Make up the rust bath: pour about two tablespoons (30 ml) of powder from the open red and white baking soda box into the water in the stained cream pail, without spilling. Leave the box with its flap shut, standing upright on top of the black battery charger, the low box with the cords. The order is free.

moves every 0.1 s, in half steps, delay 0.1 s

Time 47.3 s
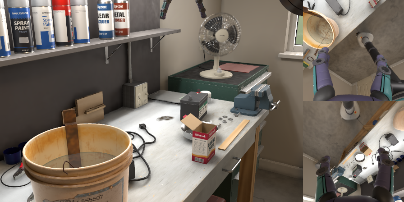C518 R580498467500600500402500480084t500450596i508549597m492549597e630453443 L516509446500600500598500520083t500550596i508451597m492451597e560444419

hold
R500502500 L500502500
R500508500e500508500 L500508500e500508500
R500518498e500518500 L500516500e500518500
R500526498e500528500 L500526498e502528498
R500532500e500536500 L500534498e502536498
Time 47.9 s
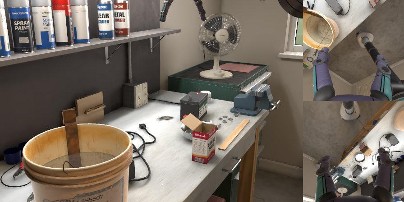C518 R580500467500600500402500480084t500450596i508549597m492549597e630455443 L516511446500600500598500520083t500550596i508451597m492451597e560446419

R502540500e500542500 L502542500e500542500
R502550498e502544500 L502548500e500544502
R500554500e500544502 L500552500e498544502
R500546500e500542502 L500546500e498542502
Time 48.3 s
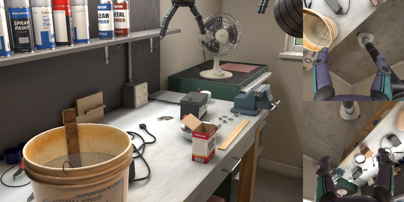C518 R580509467500600500402500480084t500450596i508549597m492549597e630463443 L516520446500600500598500520083t500550596i508451597m492451597e560454419

R500540500e500540500 L500542500e500540500
R500540500e500540500 L500540498e500540500
R500538498e500540500 L500538498e500540500
R500540498e500540500 L500540500e500540500
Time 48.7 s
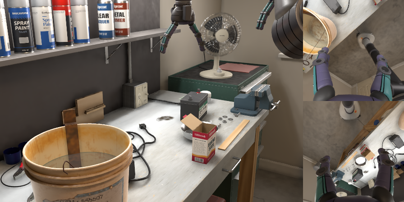C518 R580519467500600500402500480084t500450596i508549597m492549597e630472444 L516530446500600500598500520083t500550596i508451597m492451597e559463420

R502540500e500540500 L500540500e500540500
R502538500e500540500 L502538500e502540498
R500540500e500542500 L502540500e502542500
R500540500e500542500 L500540498e500542500
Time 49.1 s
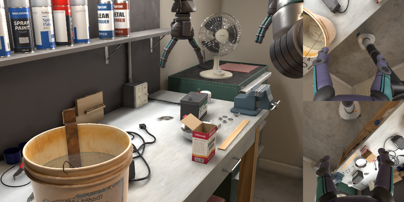C518 R580527467500600500402500480084t500450596i508549597m492549597e631481443 L516538446500600500598500520083t500550596i508451597m492451597e559472420

R500540500e500542500 L500538498e500542500
R500542498e500542500 L500540500e500542500
R500540498e500542500 L500542500e500542500
R500542500e500542500 L500544500e498542500
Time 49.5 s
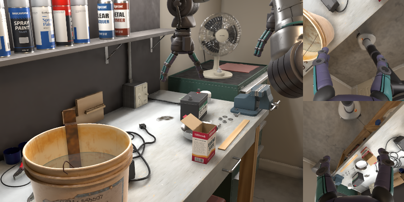C518 R580536467500600500402500480084t500450596i508549597m492549597e630490444 L516547446500600500598500520083t500550596i508451597m492451597e559481420

R500540500e500542500 L500540500e500542500
R500542500e500542500 L500540500e500542500
R502542500e500542500 L500542498e500542500
R502542500e500542500 L502542498e500542500
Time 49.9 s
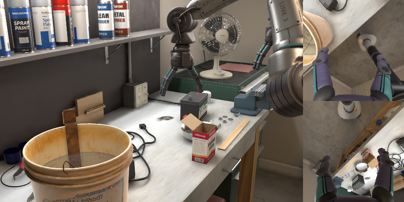C518 R580545467500600500402500480084t500450596i508549597m492549597e630499444 L516556446500600500598500520083t500550596i508451597m492451597e559490420

R500540498e500542500 L502540500e502542500
R500540498e500542500 L500540500e500542500
R500540500e500542500 L500542500e500542500
R500542500e500542500 L500542500e500542500
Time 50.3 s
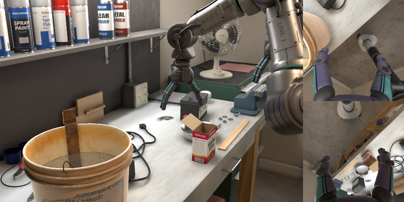C518 R580554467500600500402500480084t500450596i508549597m492549597e631508444 L516565446500600500598500520083t500550596i508451597m492451597e559499420

R500540500e500542500 L500540500e500542500
R500540500e500542500 L500540498e500542498
R500536500e500540498 L500536498e502540498
R500530498e500538498 L500530500e504538496
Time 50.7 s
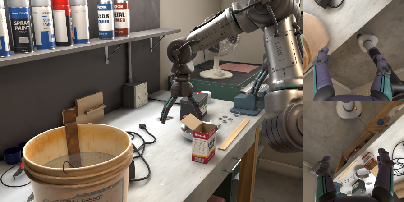C518 R580563467500600500402500480084t500450596i508549597m492549597e630517444 L516574446500600500598500520083t500550596i508451597m492451597e559508420

R500522498e500530498 L500520500e502530498
R500512500e500516498 L500512500e502516498
hold
hold
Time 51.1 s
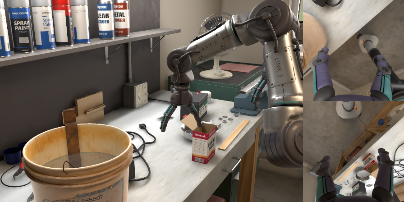C518 R580568467500600500402500480084t500450596i508549597m492549597e630523443 L516579446500600500598500520083t500550596i508451597m492451597e560514419

L502506506504502500500
L507510514510506497500
L512518525516510497500
L514524535522514497500
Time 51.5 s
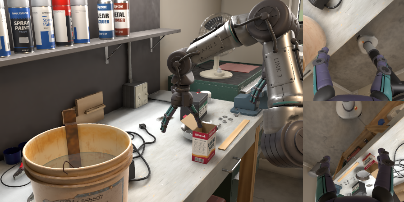C518 R580568467500600500402500480084t500450596i508549597m492549597e630523443 L517580448501600503598499518083t500550596i508451597m492451597e559514419

L515530543528518496500
L515532547532520496500
L517532547532520494500
L517532547530520494500
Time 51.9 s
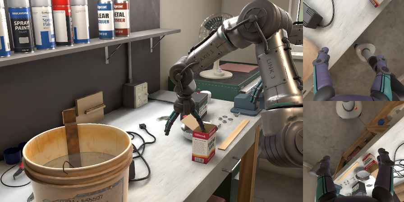C518 R580568467500600500402500480084t500450596i508549597m492549597e630523443 L520586457505597522600494505083t500550596i508451597m492451597e553513418

L517532547530518496500
L517532547532518496500
L517532547532520494500
L517532547530520494500t500499500i500501500m500501500
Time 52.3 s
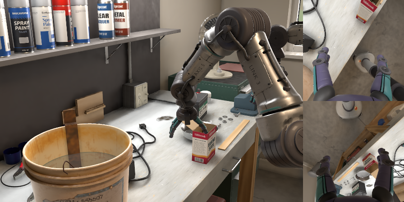C518 R580568467500600500402500480084t500450596i508549597m492549597e630523443 L524593467513590542599491489083t500550596i508451597m492451597e541516416

L517534547530520494500
R502500500 L519534547530520494500
L517532549532518494500
L517532549532518496500t500499500i500501500m500501500
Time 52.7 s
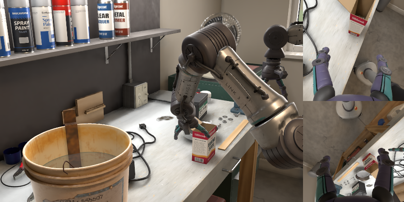C518 R580568467500600500402500480084t500450596i508549597m492549597e630523443 L528600478525578557596490472083t500549596i508452597m492452597e524526415

L517532547530518496500
L517532547530520494500
L515530545530518494500
L512528541528516496500
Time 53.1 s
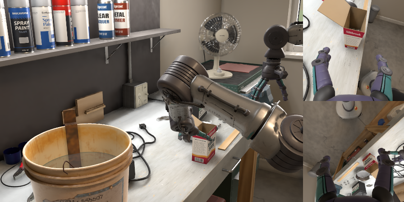C518 R580568467500600500402500480084t500450596i508549597m492549597e630523443 L532606488536563569590495457083t500548596i508453597m492453597e513544416

L510520531520512497500
L507514520514508497500
L505506510
hold
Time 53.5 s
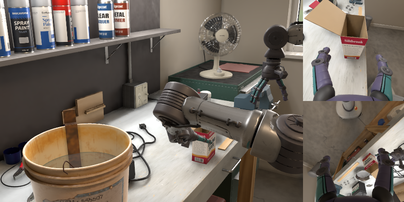C518 R580568467500600500402500480084t500450596i508549597m492549597e630523443 L534611495544551574586500449083t500548596i508453597m492453597e511557419

hold
hold
hold
L507506510t500498500i500501500m500501500
L513514521t500495501i500504501m500504501
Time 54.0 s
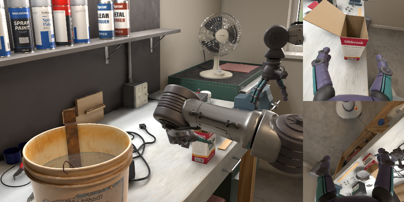C518 R580568467500600500402500480084t500450596i508549597m492549597e630523443 L534611496544550574586500449083t500548596i508453597m492453597e511557419

L522522535t500499500i500501500m500501500
L527526543t500497500i500504500m500504500
L527526543t500497499i500504499m500504499
L520522535
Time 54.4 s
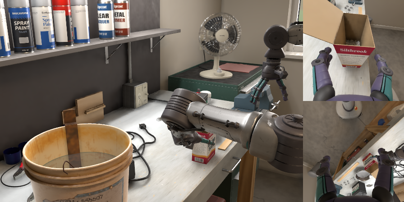C518 R580568467500600500402500480084t500450596i508549597m492549597e630523443 L539616504544550574586500449077t500545596i508456597m492456597e516562425

L513514523t500497500i500504500m500504500
L509508514t500497500i500503500m500503500
R500500498 L506504506t500497500i500503500m500503500
L502502502t500495501i500505501m500505501
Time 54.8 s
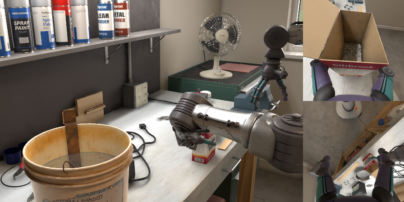C518 R580568467500600500402500480084t500450596i508549597m492549597e630523443 L542619508544550574586500449068t500541596i508461597m492461597e521565431

Lt500486501i500512501m500512501
Lt500499500i500502500m500502500
Lt500499499i500503499m500503499
Lt500502499i500497499m500503499
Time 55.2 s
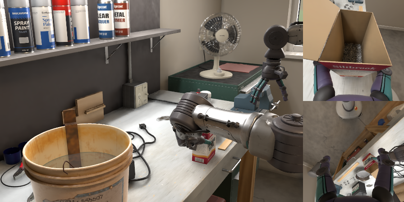C518 R580568467500600500402500480084t500450596i508549597m492549597e630523443 L542619508544550574586500449054t500533597i508467597m492467597e521566431

Lt500499499
Lt500497500m500505500
Lt500495500m500499500
Li500499500m500499500
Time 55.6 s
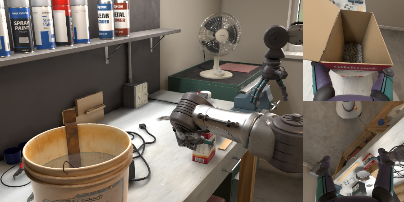C518 R580568467500600500402500480084t500450596i508549597m492549597e630523443 L542619508544550574586500449054t500533596i508465597m492469597e521566431

Lt500499500i500502500m500502500
Lt500489499i500510500m500511499
Lt500479497i500518499m500519498
Lt500474494i500521498m500522497
Li500518498
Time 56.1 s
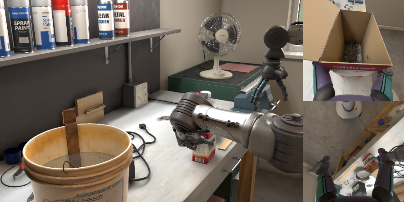C518 R580568467500600500402500480084t500450596i508549597m492549597e630523443 L542619508544550574586500449049t500530596i508470597m492470597e521566431

Lt500473492i500519497m500523495
hold
hold
L500488500t500474493
L500476500
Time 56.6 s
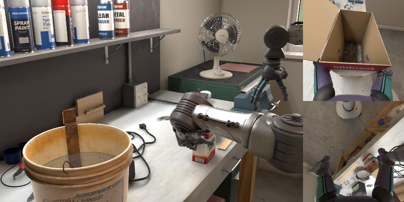C518 R580568467500600500402500480084t500450596i508549597m492549597e630523443 L542619508544550574586500449047t500529596i508470597m492471597e521566431

L500452498
L498430494
L489418483498496504500
L478418467494492508500
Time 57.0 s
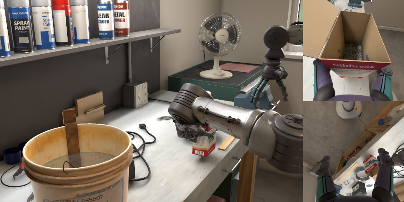C518 R580568467500600500402500480084t500450596i508549597m492549597e630523443 L542610508544550574586500449047t500529596i508470597m492471597e520558430

L467426448491488513500
L456436434489486515500
L452440427487484517500
L451442423485482519500
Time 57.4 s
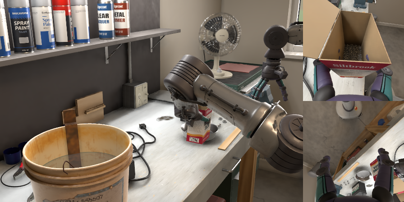C518 R580568467500600500402500480084t500450596i508549597m492549597e630523443 L535595498534558574589505456047t500529596i508470597m492471597e517540420

L449444423485482521500
L447444423487482519500
L447444423487482519500
L449444423485482519500
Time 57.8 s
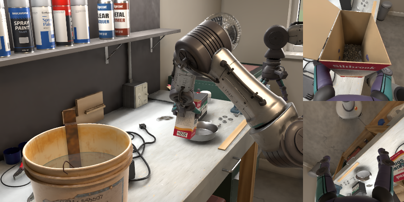C518 R580568467500600500402500480084t500450596i508549597m492549597e630523443 L523583482516568571593513467047t500529596i508470597m492471597e523521407

L449444423485482521500e578442463
L449444423485482521500e591452483
L449444423485482519500e602462504
L450442425485484519500e597476514
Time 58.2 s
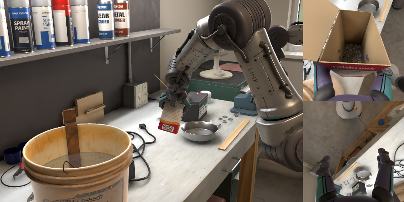C518 R580568467500600500402500480084t500450596i508549597m492549597e630523443 L512572465496576565595523478047t500529596i508470597m492471597e539509398

L450442425487484521500e579488513
L450444425485482521500e561496516
L449446423485482521500e550502525
L449448423485484521500e536506532
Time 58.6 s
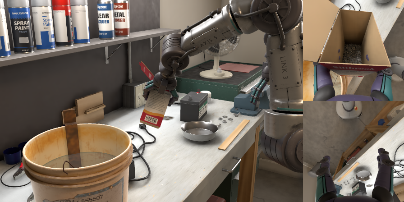C518 R580568467500600500402500480084t500450596i508549597m492549597e630523443 L501561449478580555593535488047t500529596i508470597m492471597e556506400

L447456423485482521500e520510535
L445468419485482521500e504512536
L443480415485482521500e490514535
L443490413485482521500e479510523
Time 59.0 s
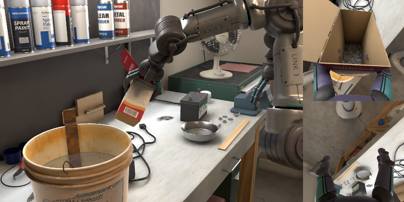C518 R580568467500600500402500480084t500450596i508549597m492549597e630523443 L489552432459581543588547495047t500529596i508470597m492471597e561507407

L443498413485480521500
L443504415483480519500e466504498
L446506425483482519500e464508506
L452508439481486521500e469508510
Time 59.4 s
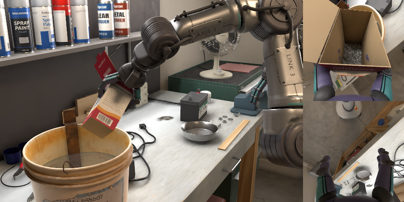C518 R580568467500600500402500480084t500450596i508549597m492549597e630523443 L476551413443577527581559501047t500529596i508470597m492471597e555509409

L464510464475490521500e481510515
L475512489471494520500
L482512509469498518500
L485514519467500518500
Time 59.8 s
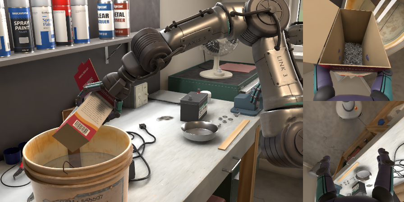C518 R580568467500600500402500480084t500450596i508549597m492549597e630523443 L467554405430571510571570496047t500529596i508470597m492471597e550511413

L487516523467500518500
L489516523467500518500
L493514522467500516500
L497510522469500516500
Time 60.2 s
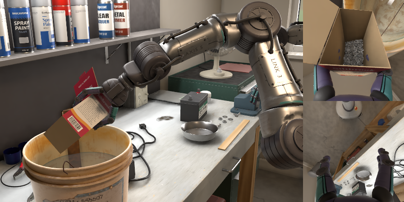C518 R580568467500600500402500480084t500450596i508549597m492549597e630523443 L464557409421561494561576478047t500529596i508470597m492471597e551516421

L503502518473500516500
L507498514475500513500
L507494512479500511500
L507494510482500509500
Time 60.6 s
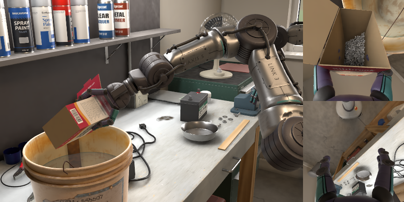C518 R580568467500600500402500480084t500450596i508549597m492549597e630523443 L464558412415550482553576462047t500529596i508470597m492471597e553523429

L504494508484500509500
L505494510484500509500
L507494510484500509500
L507496510484500509500
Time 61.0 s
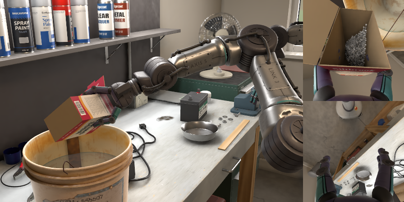C518 R580568467500600500402500480084t500450596i508549597m492549597e630523443 L465557414412542476548574453047t500529596i508470597m492471597e556529434

L504496506488500507500
hold
L502498500496500502500t500473492i500521496m500524495
hold
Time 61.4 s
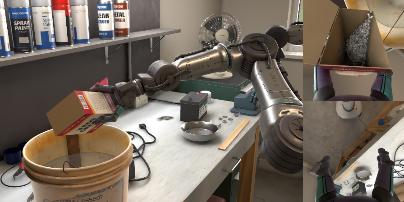C518 R580568467500600500402500480084t500450596i508549597m492549597e630523443 L466556416410536473545572447047t500529596i508470597m492471597e558533437

hold
hold
hold
hold
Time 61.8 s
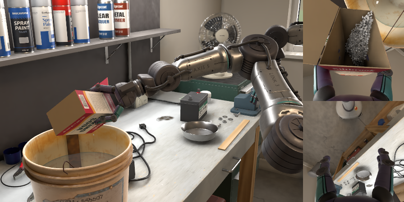C518 R580568467500600500402500480084t500450596i508549597m492549597e630523443 L466556416410535473544572446047t500529596i508470597m492471597e558533438

hold
hold
hold
hold
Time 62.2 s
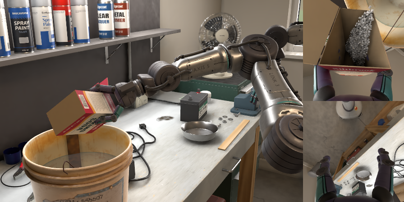C518 R580568467500600500402500480084t500450596i508549597m492549597e630523443 L466556416410535473544572446047t500529596i508470597m492471597e558533438

hold
hold
hold
hold
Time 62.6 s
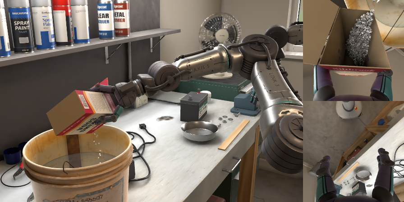C518 R580568467500600500402500480084t500450596i508549597m492549597e630523443 L466556416410535473544572446047t500529596i508470597m492471597e558533438

hold
hold
hold
hold
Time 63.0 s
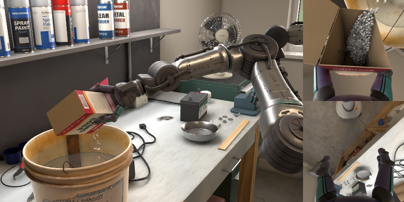C518 R580568467500600500402500480084t500450596i508549597m492549597e630523443 L466556416410535473544572446047t500529596i508470597m492471597e558533438

hold
hold
hold
hold
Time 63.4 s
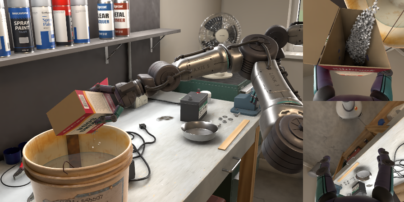C518 R580568467500600500402500480084t500450596i508549597m492549597e630523443 L466556416410535473544572446047t500529596i508470597m492471597e558533438

hold
hold
hold
hold
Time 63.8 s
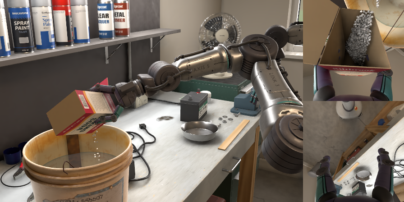C518 R580568467500600500402500480084t500450596i508549597m492549597e630523443 L466556416410535473544572446047t500529596i508470597m492471597e558533438

hold
hold
hold
hold
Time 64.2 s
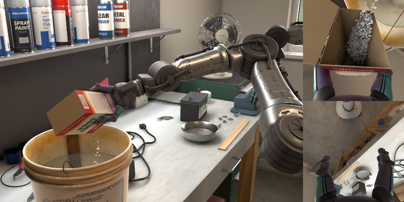C518 R580568467500600500402500480084t500450596i508549597m492549597e630523443 L466556416410535473544572446047t500529596i508470597m492471597e558533438

hold
hold
hold
hold
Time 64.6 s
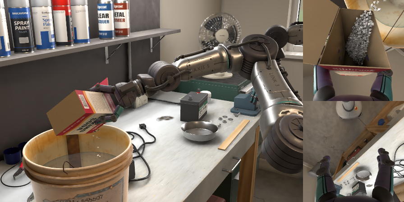C518 R580568467500600500402500480084t500450596i508549597m492549597e630523443 L466556416410535473544572446047t500529596i508470597m492471597e558533438

hold
hold
hold
hold
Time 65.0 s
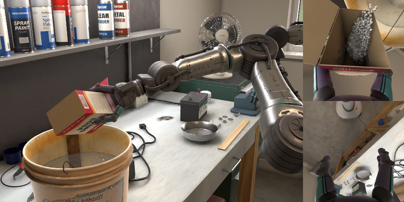C518 R580568467500600500402500480084t500450596i508549597m492549597e630523443 L466556416410535473544572446047t500529596i508470597m492471597e558533438

hold
hold
hold
hold
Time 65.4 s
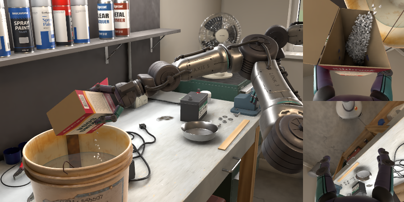C518 R580568467500600500402500480084t500450596i508549597m492549597e630523443 L466556416410535473544572446047t500529596i508470597m492471597e558533438

hold
hold
hold
hold
